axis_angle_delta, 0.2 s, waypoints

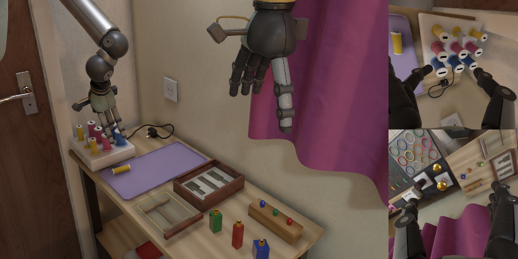R 529 -109 452, 0 0 -100, 0 100 0, 126, tips 0 -75 145, 23 74 147, 0 74 147, -23 74 147. L 258 493 172, -7 46 -88, -41 80 45, 75, tips 0 47 145, 23 -102 129, 0 -45 146, -23 -101 131. Base. Camera 283 -573 673, 24 85 -47, 96 -27 0

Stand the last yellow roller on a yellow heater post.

right position: 0.0 0.0 0.0; index: 0.0 0.0 0.0; middle: 0.0 0.0 0.0; ring: 0.0 0.0 0.0
left position: 1.2 -1.7 -0.2; rotation: -0.14 -0.44 0.89 16.9; gripper: 7.6; thumb: 0.0 0.0 0.0; index: 0.0 0.0 0.0; middle: 0.0 0.0 0.0; ring: 0.0 -0.1 -0.1
base: 0.0 0.0 0.0
